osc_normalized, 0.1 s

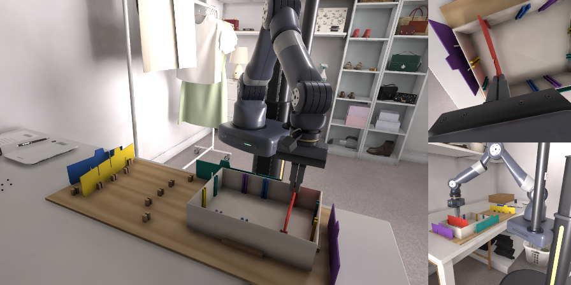R 416 406 135, 0 -1 -100, 33 -94 1, 2. Base. Camera 955 624 452, -68 -64 -36, -69 72 4

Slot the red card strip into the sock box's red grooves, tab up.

[0.002, -0.001, -0.051, 0.000, 0.000, 0.000, 1.00, 0.000, 0.000, 0.000]
